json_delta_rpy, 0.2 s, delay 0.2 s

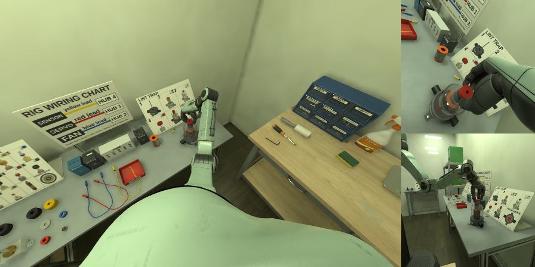R 697 -157 199, 1 -1 -100, 72 69 0, 30, tips 19 30 148, 31 79 150, 9 79 149, -13 51 68. Camera 100 -24 867, 57 -20 -80, -33 -94 0

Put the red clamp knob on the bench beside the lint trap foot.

{"arm": {"position": {"x": 0.2, "y": -0.4, "z": 0.0}, "rotation": {"roll": -0.1, "pitch": 0.1, "yaw": 14.4}, "grip": 0.13, "ring": {"ring_x": 0.0, "ring_y": 1.0, "ring_z": -0.8}}}
